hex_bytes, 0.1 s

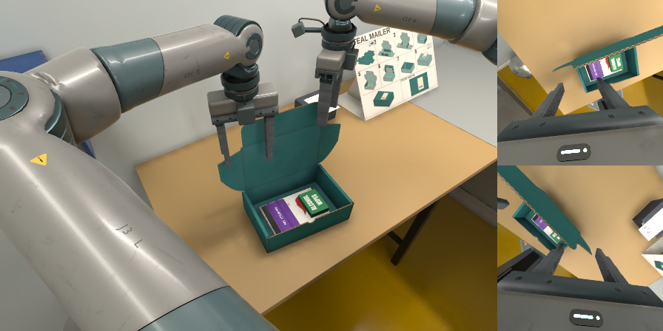R 172 433 613, 1 100 -2, 46 1 89, 79. L -28 451 476, 1 100 -1, 98 -1 18, 82. Base. Camera 692, -4 71 71, 100 6 0

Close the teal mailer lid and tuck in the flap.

80080080080080080062A84F7CF7E18057EB8EC5B4800800800
